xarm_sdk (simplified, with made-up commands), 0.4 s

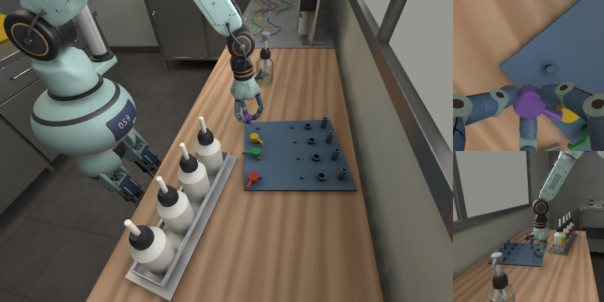R 526 98 64, 7 -4 -100, 52 -85 7, 23, tips 0 -19 146, 18 10 146, -17 9 146. Base. Camera 642 -504 556, -23 64 -73, 97 23 -10
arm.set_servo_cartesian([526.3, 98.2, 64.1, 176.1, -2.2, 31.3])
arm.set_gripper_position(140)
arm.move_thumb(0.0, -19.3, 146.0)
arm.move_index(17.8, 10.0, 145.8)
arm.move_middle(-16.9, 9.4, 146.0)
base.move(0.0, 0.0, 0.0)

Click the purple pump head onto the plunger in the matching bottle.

arm.set_servo_cartesian([516.6, 56.1, 131.6, 176.9, -2.3, 14.1])
arm.set_gripper_position(55)
arm.move_thumb(0.0, -11.6, 142.4)
arm.move_index(7.2, 4.1, 141.1)
arm.move_middle(-6.0, 4.7, 141.3)
